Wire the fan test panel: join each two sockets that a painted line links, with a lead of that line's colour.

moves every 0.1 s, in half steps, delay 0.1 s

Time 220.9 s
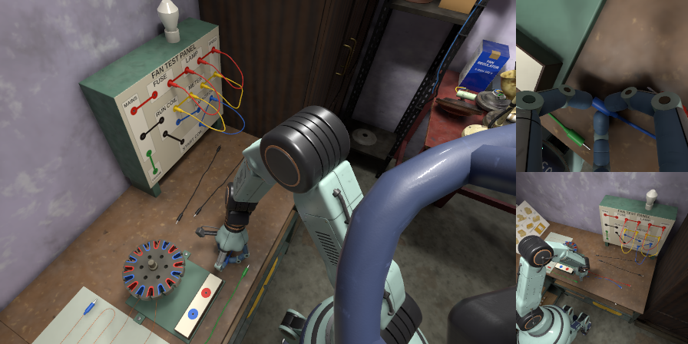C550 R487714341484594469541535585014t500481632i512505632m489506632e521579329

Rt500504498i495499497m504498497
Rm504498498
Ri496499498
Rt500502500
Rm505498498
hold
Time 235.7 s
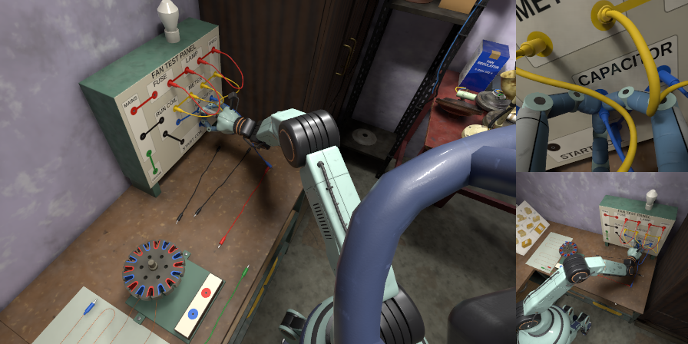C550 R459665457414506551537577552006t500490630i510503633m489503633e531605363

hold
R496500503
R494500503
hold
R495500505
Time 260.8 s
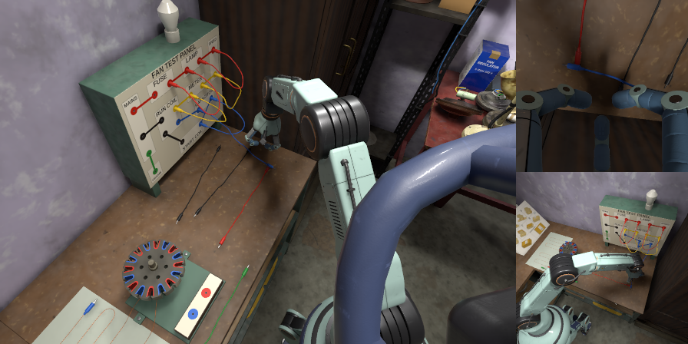C550 R513686439496600507418493557027t500479632i518511633m481511633e536595358

R504544501478460455500
R506546499479468459500
R508546499483480468500
R513548496489490480500
R515550495492498491500
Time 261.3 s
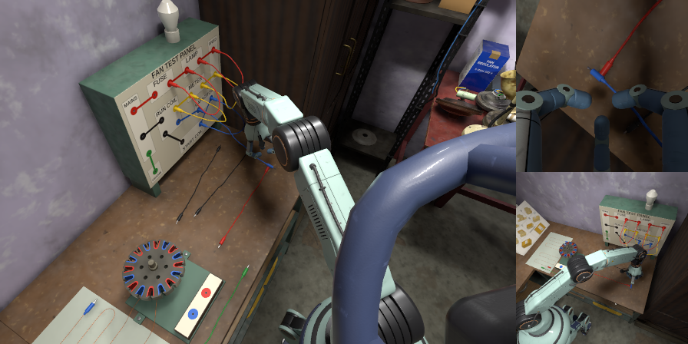C550 R516698439531595492410532530027t500479632i518511633m481511633e527616366

R513536496495502497500
R506518497
hold
hold
R502502500
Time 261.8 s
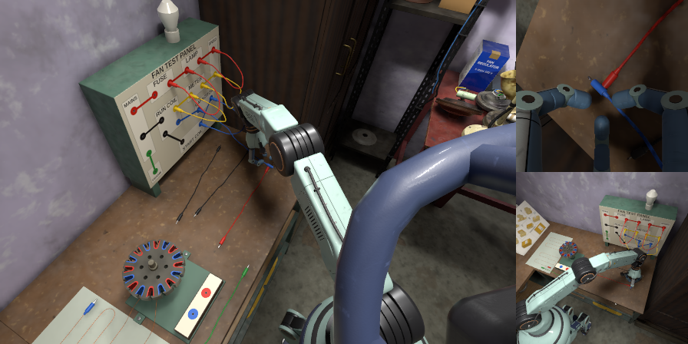C550 R518704438534594490411535529027t500479632i518511633m481511633e527619368

R508514499
R515528495500502500500
R517534493500504500500
R515532493500504500500
R510528496
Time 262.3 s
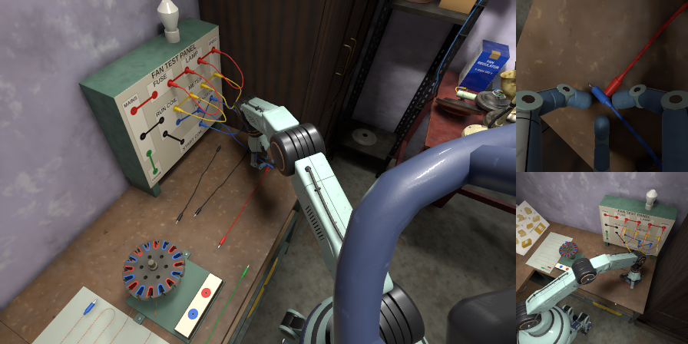C550 R521710437533594489412535531027t500479632i518511633m481511633e528620368

R504520499
R502514500
hold
Ri499501504m504498500
hold
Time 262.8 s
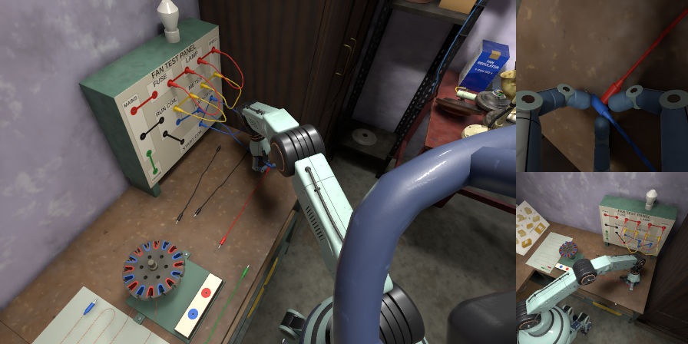C550 R522713437533594489412535531024t500479632i516507629m481511633e528621369

R502508500500500500500i499501504m504498500
Ri499501504m504497500
Ri499501504m504497500
Ri503503504m504497500
Rm505498500
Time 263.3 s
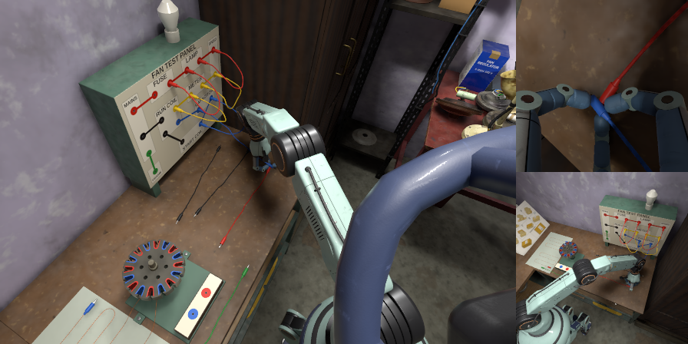C550 R522713437533594489412535531016t500478632i511505629m487507633e528621369

Rt500501500i502503503m501500499
Rt500503499i499501501m503499497
Rt500504498i498500501m504498496
Rt500504499
R500506502
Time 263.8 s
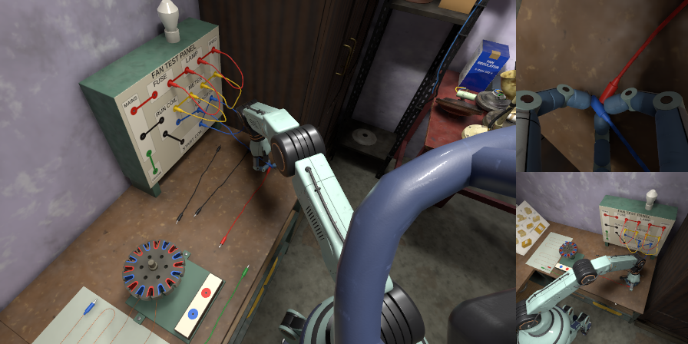C550 R522713436533594489412535531014t500479631i511505629m489506632e528621369

Rm503498498
hold
hold
hold
hold
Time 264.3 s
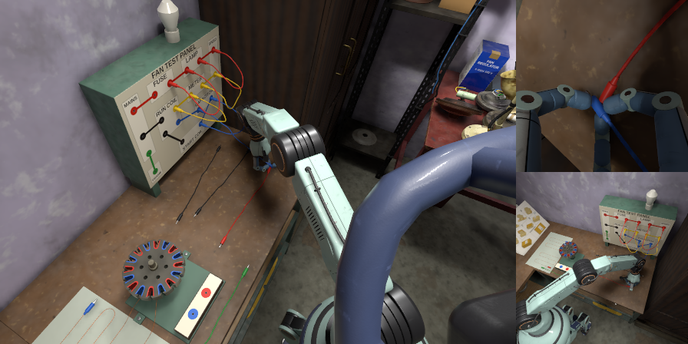C550 R522713437533594489412535531014t500479632i510505629m489507632e528621369

hold
R500490500
R500474500502498502500
R500460500507488503500t500503499i497500500m505497498
R498452498509476505500t500502499i497499499
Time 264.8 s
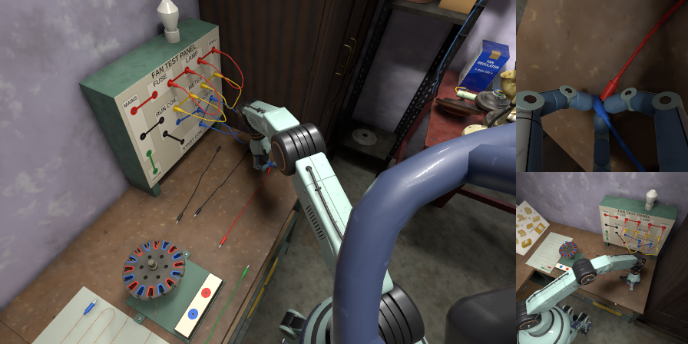C550 R522710437533594491411534530012t500482631i511505631m490505631e529615367

R496448499513462506500t500502500
R494446499515450508500t500502500i497499499m503499499
R492446499517442505500t500503500i497499499
R490448500519440505500
R488452500521440503500i497498499
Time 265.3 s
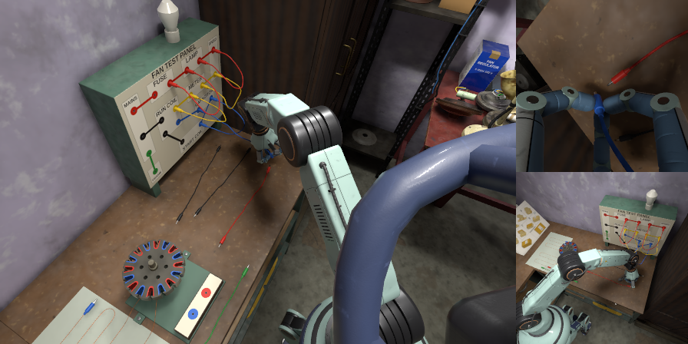C550 R520695437526595517404528494007t500484632i509505631m493504631e531593354

R490456500522438500500m503498499
R490458500524436500500
R492458499526436500500
R494460499528436499500t500502499
R488458502530436499500
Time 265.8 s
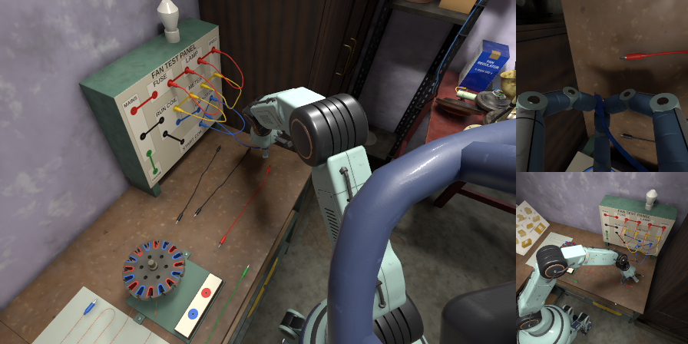C550 R516683438509588547422535449007t500484632i509505631m493504631e535579340

R483460505532440499500
R483460505534444498500t500503499i496498498m504498498
R482460499536446496500
R477462496540448496500
R472466490541448493500
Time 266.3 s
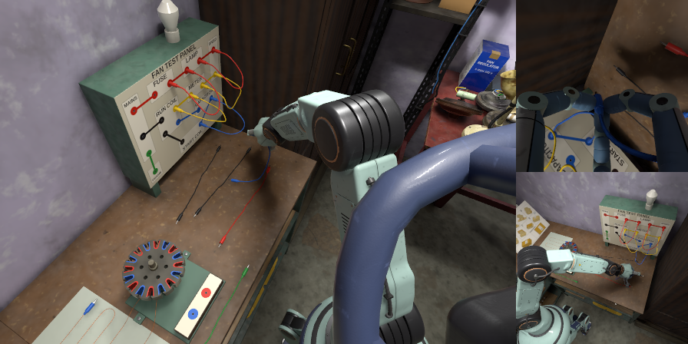C550 R511672439479569569458558430007t500484632i509505632m493504632e541572332

R469472485541450489500
R466478477542450487500
R467486473542452487500
R464494467544450487500
R461502462545450489500
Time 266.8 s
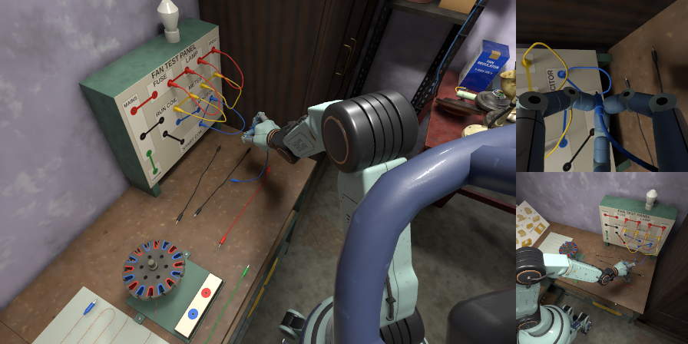C550 R501665433451544575497585448006t500484632i509505632m493504632e542571332

R458506454545452493500
R451512447546454495500
R440518443532460497500
R428530441516468499500
R419550463504476501500
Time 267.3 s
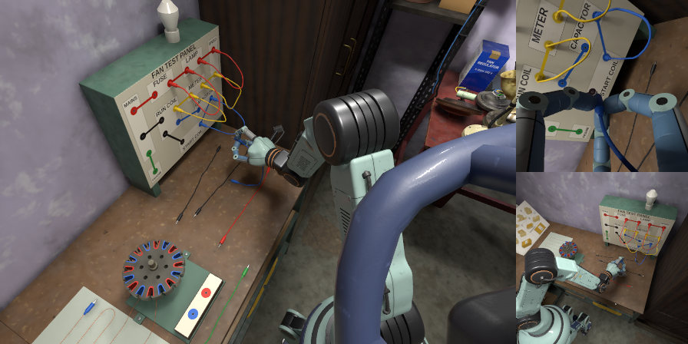C550 R487668419425523562517597484006t500484632i509505632m493504632e538578340

R416572492496482501500
R422586521496486501500
R432592542498488500500
R435590551500490502500
R433582549503492504500
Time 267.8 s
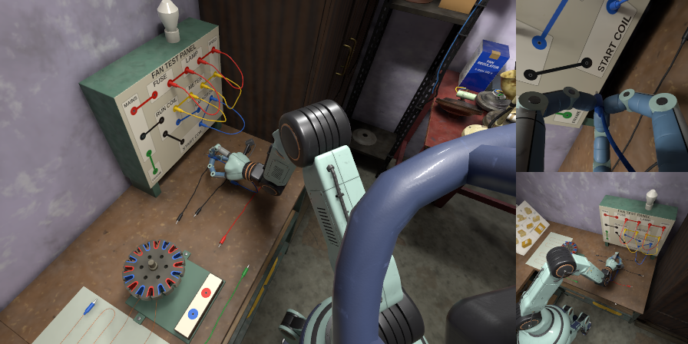C550 R466688421417523550518597486006t500484632i509505632m493504632e526599356

R440564542505494503500
R445550535507494505500
R456534529507496505500
R465524522507498503500
R482512513
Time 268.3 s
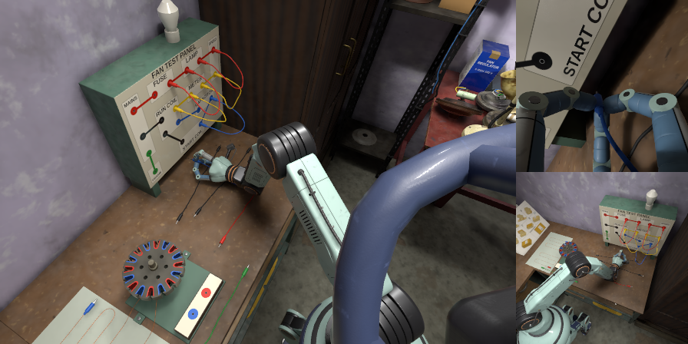C550 R451702431413517546515599493006t500484632i509505632m493504632e520617363

R495504505
R500500500500500500500
hold
R498500502t500504498i495497497m505497497
R489496506t500507496i491495494m509495494
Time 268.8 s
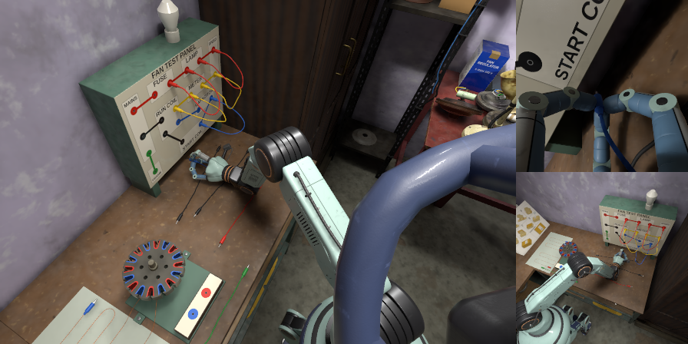C550 R449703432413516546515599494006t500484632i509505632m493504632e519618363

R480494511t500509494i489493491m511494491
R474492514t500508495i491494493m509495492
R476492512500498502500
R487488506503498506500
R500486500504500510500
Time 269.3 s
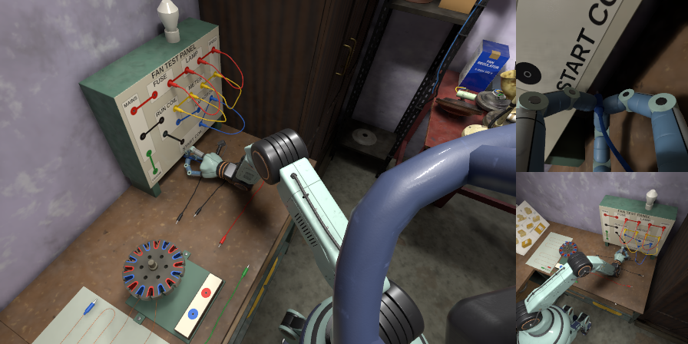C550 R443701434412514545513599495006t500484632i508505631m494504632e518620363

R506484499506502513500
R504486499506500513500
R504486499506500513500
R504482497508500511500i489493492m511493491
R502484498505500507500i488492490m512492490
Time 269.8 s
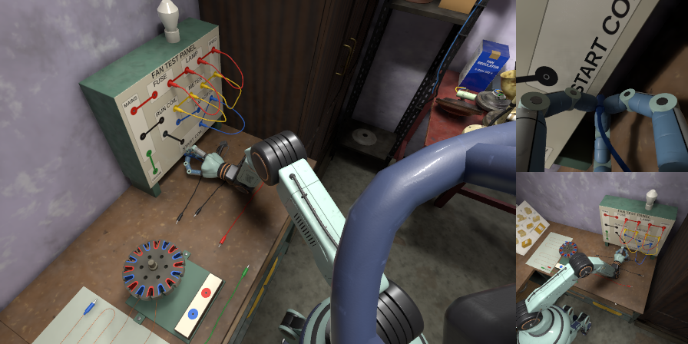C550 R445698434411502546502600500007t500486632i510506633m493505632e518622364

R504488497t500507495
R519490491498502500500m511491490
R534488482489504498500
R537490478474506504500i486492488m511492490
R531490481458506515500m511493491
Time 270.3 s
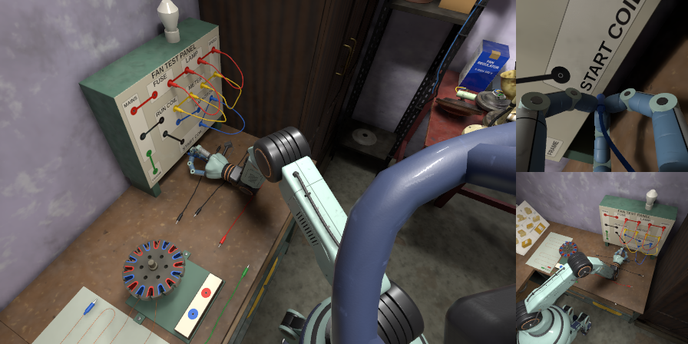C550 R451695431413505548500600491006t500486631i509506633m494504631e520616362

R522490488447506525500
R515486493444508529500
R509482494442508532500
R505482495442506532500
R504482497445506533500
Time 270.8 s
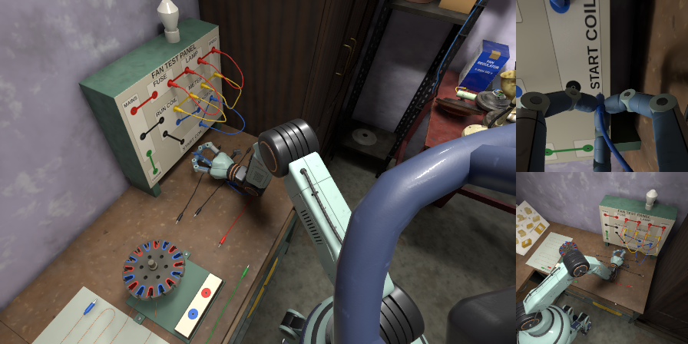C550 R455691428414508550474578443006t500486631i509506633m494504632e522609360

R502482500443506534500
R500482500443506534500
R500482500443506534500
R500484500445506535500
R500482500445508535500
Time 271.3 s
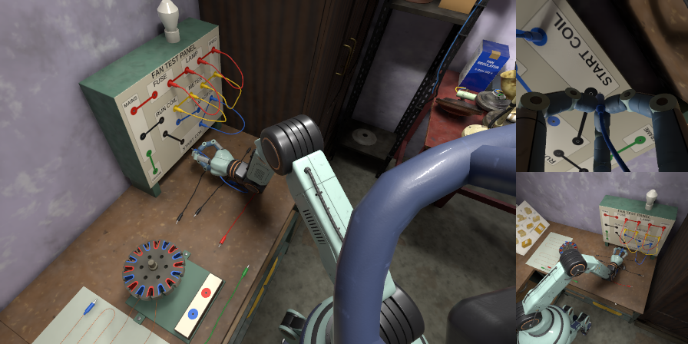C550 R455686428414507551452527416006t500486631i509506633m494504632e522606358

R500482500443508536500t500506497i486492488m511494491
R500484500443506536500
R500486500445506535500
R500484500445506535500t500509495i491490491m511493491
R500484498445506535500t500508495i492492493m508498494
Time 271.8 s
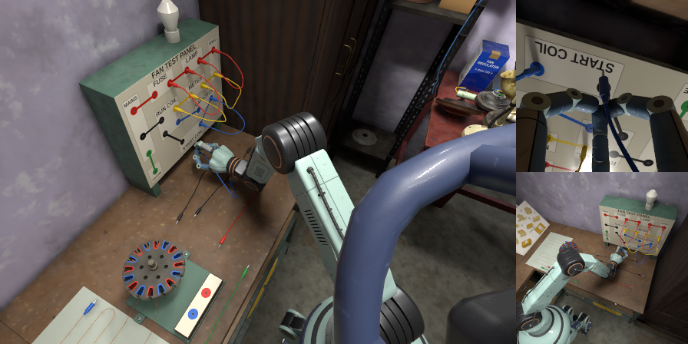C550 R455682428415507553449465422000t500487631i504505630m496500629e523602356

R500484500443506536500m510497494
R500486500445506535500t500499501i502498501m500503502
R500490500465504522500t500502500i497496498m504500499
R500496500t500502502i503500501m496505502
Ri502500501
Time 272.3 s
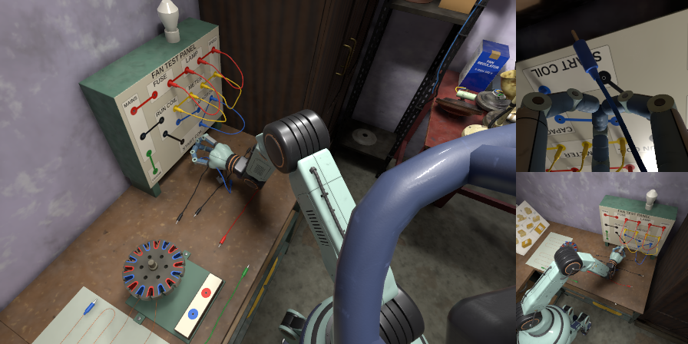C550 R455679428416507553459428444001t500488632i507505632m495501631e523600354

R500500500500500500500
Rt500501500
hold
hold
hold
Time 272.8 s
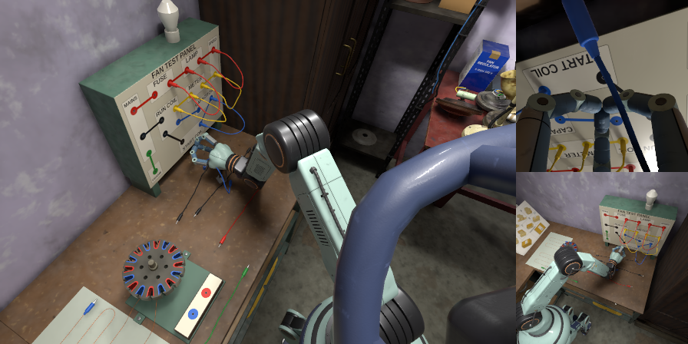C550 R455679428416507553459428444003t500491632i508505633m492505632e523600354

hold
hold
hold
hold
hold
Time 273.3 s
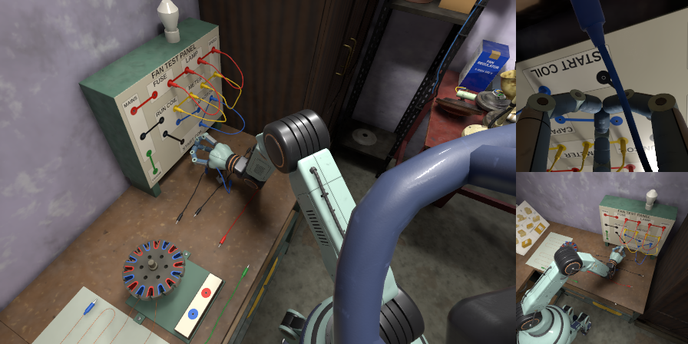C550 R455679428416507553459428444003t500491633i508505633m492505632e523600354

hold
hold
hold
hold
hold
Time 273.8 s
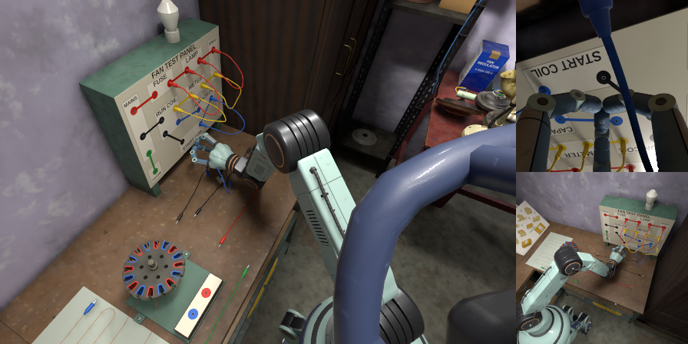C550 R455679428416507553459428444003t500491633i508505633m492505632e523600354

hold
hold
R518504487495502497500t500495500i504502500m496503500
R540508473491506493500t500488500i510506500m490506500
R557510462490510487500
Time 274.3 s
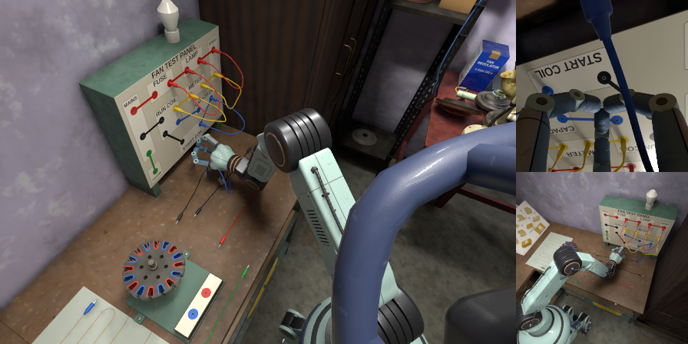C550 R459680426417511555456428447011t500486633i511507632m488507632e525597353

R562512455488516478500t500496500i504502500m496502500
R561514453488522463500t500489501i511506500m489506500
R559516452488526451500t500485506i520511512m480511512
R557518452485526446500t500473513i527516514m473515514
R553518455481524446500t500475512i522512512m479512512
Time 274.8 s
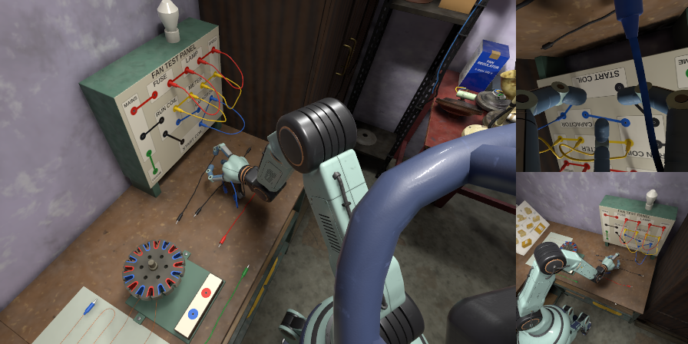C550 R477685414439543567424444466059t500465639i533519642m467519642e528580338

R549520455476520451500i512507504
R545520456471516456500
R544522458469506458500t500498500
R544522460467496459500m499501500
R544522460465486459500
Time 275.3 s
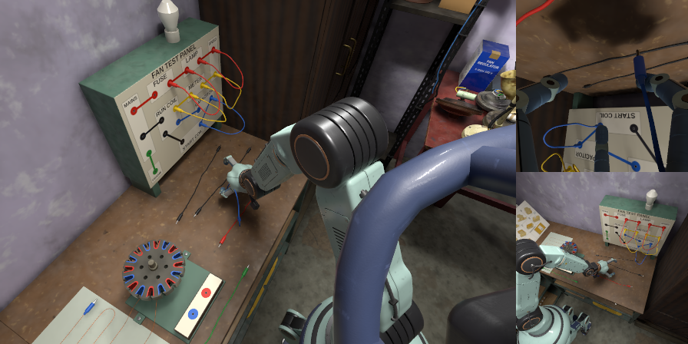C550 R491692402470577556405475484088t500448647i545526646m455526647e532571325

R546522458461476460500
R552524459458476464500
R554526459455482473500
R550526461457494485500
R543522465462504492500
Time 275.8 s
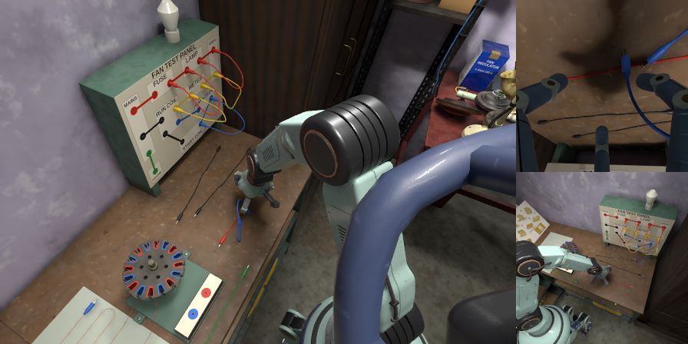C550 R505699390488597519404493474088t500448647i545526646m455526647e535571328

R534518472473506496500
R527514477484504499500
R516508485494502499500
R507504495498502498500
hold
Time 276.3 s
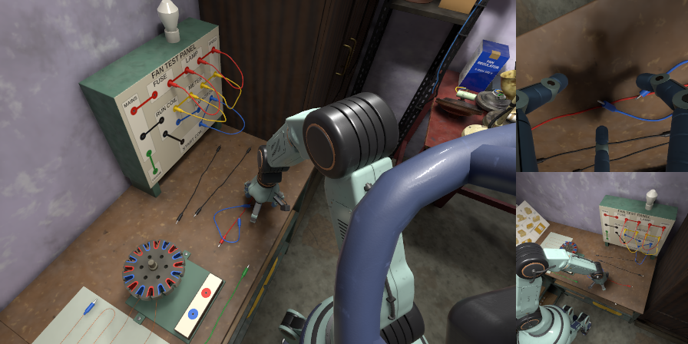C550 R511702384490599506403492479088t500448647i545526646m455526647e536572330

hold
hold
R498468500502506498500t500506500i495497500m505497500
R490440502501514494500t500512496i489494496m510494496
R467444511496518487500t500512495i489494495m510494495
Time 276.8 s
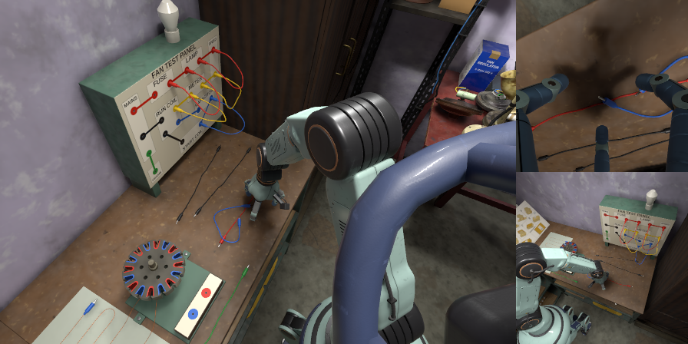C550 R510696385493599507402494484078t500453646i541524646m459524646e537570326

R443470524492518479500t500511491i490494491m510494491
R434496529493520471500t500512489i489494489m511494489
R437516526496520464500t500511491i490494491m510494491
R456536517498520462500t500508495i491495495m509495495
R478548512500520465500i492495498m508495498
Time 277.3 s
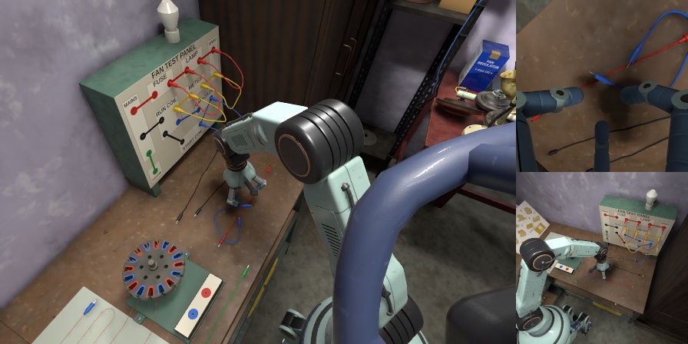C550 R496696390521598501402521502041t500471633i525514633m475514633e523581334

R497552507498514474500i495497500m505497500
R508546501495508483500t500502500i496498500m504498500
R510528498t500505500i498499500
Rt500500499i497498499m503498499
Rt500501498i494496497m507496496
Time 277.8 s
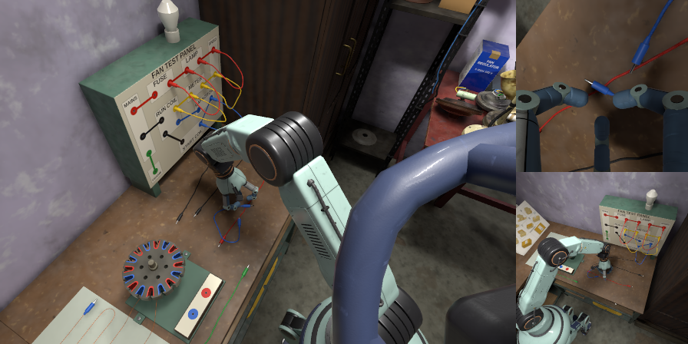C550 R497705391535594497407535508029t500476633i518511633m481511633e516591340

Rt500501499i498499499m502499499
R502504500t500506498i495497497m505497497
R506516501t500501501i502501501m498501501
R512528500500498500500t500502502i503502502m497502502
R516534501
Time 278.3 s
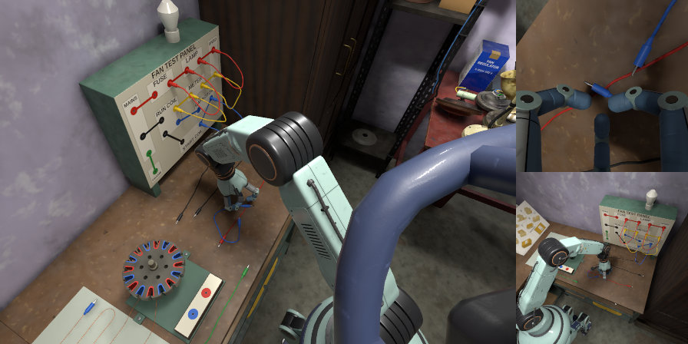C550 R499708391535594497407535508023t500478632i516509631m484509631e515592341

R516532499500498500500
R510526500
R504520499
Rt500500499
R500504500
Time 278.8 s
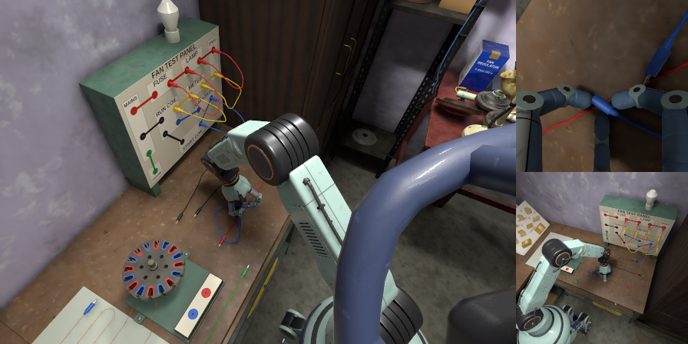C550 R501714391535594498407535507025t500479633i518510632m482510632e515594343

Rt500506500i496498501m504498501
Rt500505500
Rt500505500
Rt500498500i495498500m505498500
Rt500497500i495498500m505498500
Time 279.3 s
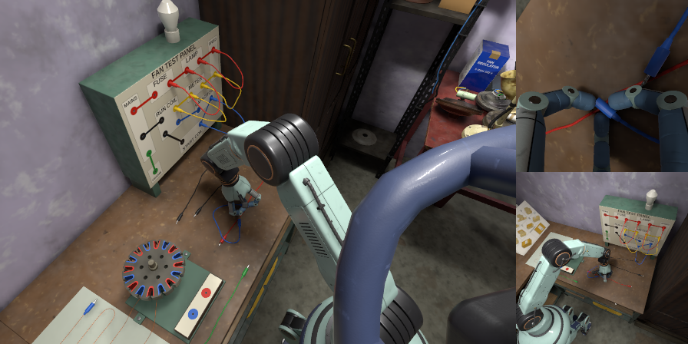C550 R501714391535594498407535507017t500483633i515507633m486507633e515594343

Ri495498500
Ri499501500
Rt500503499i497500498m503499498
Rt500505498i495498497m505498497
hold
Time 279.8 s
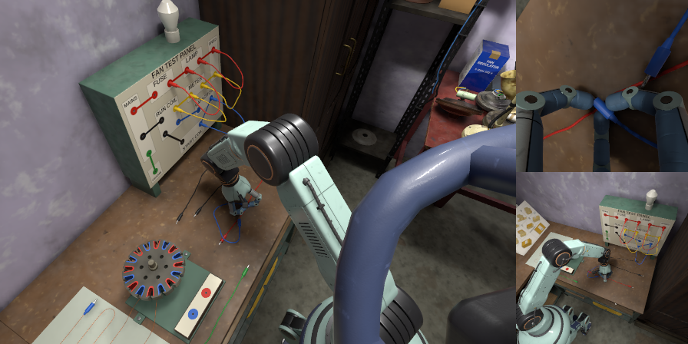C550 R501714391535594498407535507013t500482632i513506632m489505632e515594343

hold
Rt500503499
hold
R500498500
R500484500502500502500
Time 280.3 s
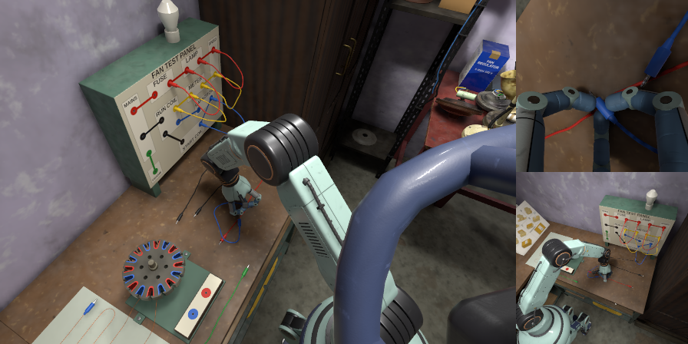C550 R501714391535594498407535507011t500484632i512506632m490505632e515594343

R500466500505498503500
R498452500508490509500
R494450501510478513500
R487454504511462516500
R479460509513448518500
